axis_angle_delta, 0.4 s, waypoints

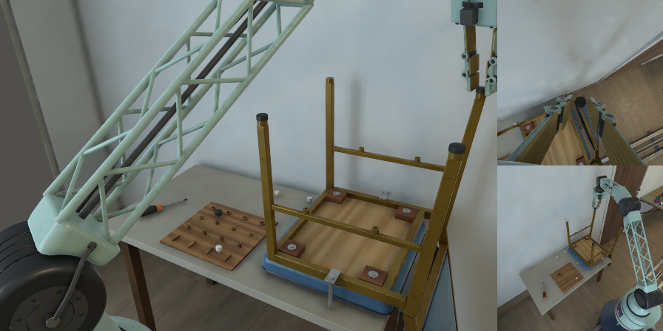R 393 -998 504, 6 -24 -97, -98 -21 0, 38. Base. Camera -447 -189 803, 87 -20 -44, -25 -97 -6

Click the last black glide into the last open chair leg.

position: 1.0 1.9 2.7; rotation: 0.34 0.35 -0.87 0.8
base: 0.0 0.0 0.0
